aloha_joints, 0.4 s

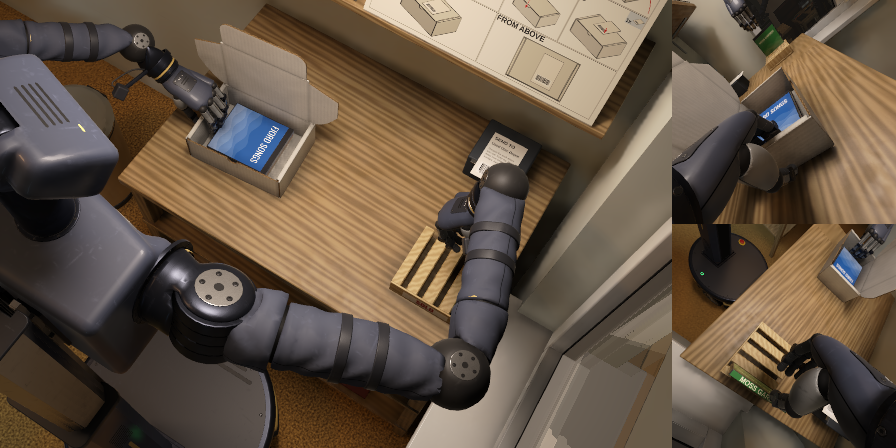R joints 65 72 -69 90 93 -84 -78, 467 -455 974, 3 -43 -90, -5 90 -44, 28, tips 15 25 124, 21 68 125, 4 68 125, -12 69 122, -27 71 109. L joints 55 47 -86 81 125 -43 -84, 493 157 818, 1 -21 -98, -8 97 -21, 24, tips 15 -28 124, 20 -66 125, 4 -66 126, -12 -66 121, -28 -69 109. Torso joints 761. Base. Camera -125 -498 2228, 37 19 -91, 52 -85 3
[0.958, 0.827, -1.504, 1.408, 2.185, -0.747, -1.463, 0.25, 0.015, -0.028, 0.124, 0.020, -0.066, 0.125, 0.004, -0.066, 0.126, -0.012, -0.066, 0.121, -0.028, -0.069, 0.109, 1.129, 1.260, -1.210, 1.571, 1.630, -1.464, -1.358, 0.29, 0.015, 0.025, 0.124, 0.021, 0.068, 0.125, 0.004, 0.068, 0.125, -0.012, 0.069, 0.122, -0.027, 0.071, 0.109, 0.761, 0.000, 0.000, 0.000]

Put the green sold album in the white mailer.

[0.957, 0.827, -1.504, 1.408, 2.185, -0.747, -1.463, 0.25, 0.015, -0.028, 0.124, 0.021, -0.066, 0.125, 0.004, -0.066, 0.126, -0.012, -0.066, 0.121, -0.028, -0.069, 0.109, 1.116, 1.279, -1.200, 1.492, 1.640, -1.472, -1.455, 0.29, 0.015, 0.026, 0.124, 0.021, 0.068, 0.125, 0.004, 0.068, 0.125, -0.012, 0.069, 0.122, -0.027, 0.071, 0.109, 0.761, 0.000, 0.000, 0.000]
